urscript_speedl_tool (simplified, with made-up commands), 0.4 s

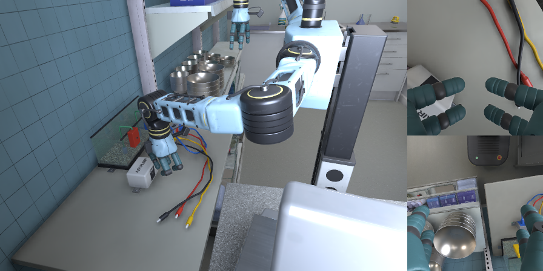R 141 220 1108, 0 100 0, -36 0 -93, 112, tips 19 -66 131, 19 66 131, -19 66 131, -19 -66 131. L -134 482 604, 1 100 2, 56 1 -83, 20, tips 19 18 109, 19 -18 109, -19 -19 109, -19 18 109. Base. Camera 1465, -2 51 86, 100 5 0

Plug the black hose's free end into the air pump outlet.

right: speedl(in_tool([0.000, 0.001, 0.000, 0.00, 0.00, 0.00]), a=5)
right: rq_move(0)
right: set_thumb([0.000, 0.000, 0.000])
right: set_index([0.000, 0.000, 0.000])
right: set_middle([0.000, 0.000, 0.000])
right: set_ring([0.000, 0.000, 0.000])
left: speedl(in_tool([-0.088, 0.138, 0.068, 0.02, 0.02, -0.43]), a=5)
left: rq_move(208)
left: set_thumb([0.000, 0.000, 0.000])
left: set_index([0.000, 0.000, 0.000])
left: set_middle([0.000, 0.000, 0.000])
left: set_ring([0.000, 0.000, 0.000])
set_base([0.000, 0.000, 0.000])
